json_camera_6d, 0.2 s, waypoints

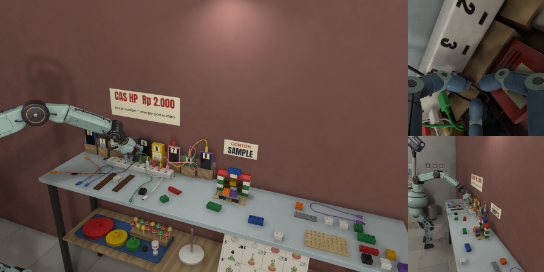R -394 108 1645, 16 55 82, 30 -82 49, 25, tips 0 -22 132, 18 3 130, -19 11 132. Base. Camera 829, 4 -92 -39
{"arm": {"position": [-0.394, 0.108, 1.645], "rotation": [-0.941, -0.162, 0.296, 0.295, -0.821, 0.489], "gripper": 0.025, "thumb": [0.000, -0.022, 0.132], "index": [0.018, 0.003, 0.130], "middle": [-0.019, 0.011, 0.132]}, "base": [0.000, 0.000, 0.000]}

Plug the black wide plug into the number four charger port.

{"arm": {"position": [-0.396, 0.108, 1.642], "rotation": [-0.937, -0.163, 0.309, 0.304, -0.815, 0.493], "gripper": 0.028, "thumb": [0.000, -0.022, 0.132], "index": [0.021, 0.014, 0.135], "middle": [-0.019, 0.011, 0.133]}, "base": [0.000, 0.000, 0.000]}
